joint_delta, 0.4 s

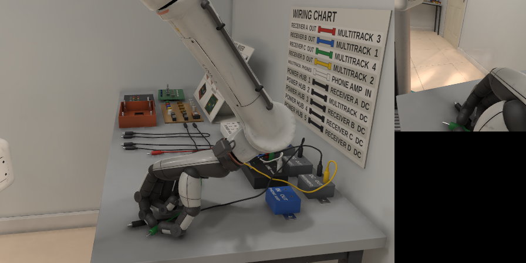R joints -36 66 77 -5 98 -158, 365 310 1, -26 -34 -90, -91 40 12, 0, tips 24 53 155, 26 79 158, 9 62 105, -14 57 94, -30 56 85. Torso joints 589. Base. Camera 570 -259 422, -20 92 -34, 98 21 0

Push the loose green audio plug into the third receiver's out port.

R500492505498503500501t501504497i501497498m500500492r500500494l501501494 B500500500
